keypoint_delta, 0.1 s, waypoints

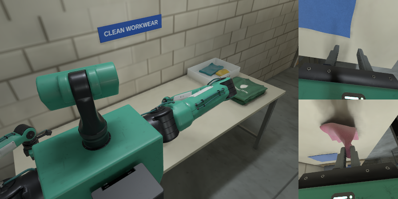R -25 887 897, -53 76 -37, 59 1 -81, 12. L -627 841 660, 1 100 -1, 57 -1 -82, 46. Base. Camera 1025, -3 58 81, 100 5 0

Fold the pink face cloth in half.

R485457499497495493492495500 L501500500498500501498500500 B500500500
